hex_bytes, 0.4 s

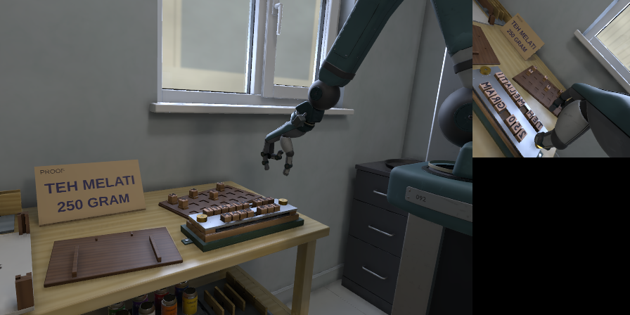R 122 195 838, 0 100 1, -71 0 71, 32, tips 15 14 124, 15 80 125, 6 44 74. Base. Camera 365, 1 20 98, 100 -5 0

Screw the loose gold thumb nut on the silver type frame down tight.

8277F67C87FC7FE7EBA8D800800800800800800800800800800800800
